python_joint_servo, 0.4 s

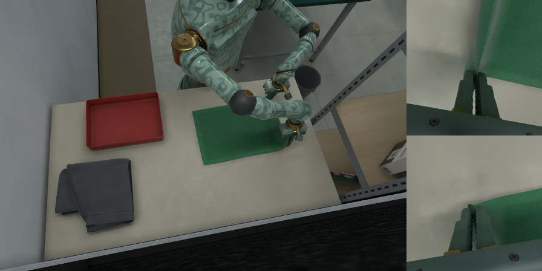R joints 106 12 -119 73 -120 80 -100, 623 -124 77, 27 -21 -94, -61 -79 0, 7. L joints 80 18 -84 107 110 -118 88, 417 28 75, 1 1 -100, -62 -78 -1, 5. Torso joints 273. Base. Camera 542 -726 1136, -21 32 -93, 75 66 6
right.servo_j([1.848, 0.214, -2.084, 1.269, -2.087, 1.399, -1.753])
right.gripper.move(0.007)
left.servo_j([1.393, 0.318, -1.464, 1.865, 1.927, -2.055, 1.536])
left.gripper.move(0.005)
torso.move(0.273)
base.move(0.000, 0.000, 0.000)

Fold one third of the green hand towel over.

right.servo_j([1.918, 0.317, -2.097, 1.437, -2.103, 1.417, -1.714])
right.gripper.move(0.006)
left.servo_j([1.454, 0.251, -1.492, 1.885, 1.987, -2.059, 1.634])
left.gripper.move(0.006)
